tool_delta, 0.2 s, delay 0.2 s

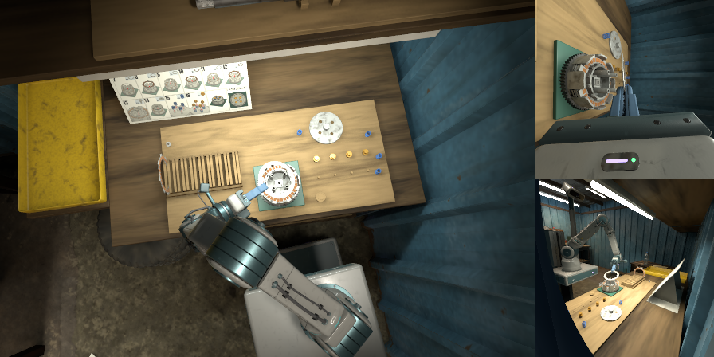R -14 978 160, 77 31 56, 28 -95 14, 2. Base. Camera 1128, 0 98 19, 100 0 0

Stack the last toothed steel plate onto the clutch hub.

R491476513480505493499 B500500500
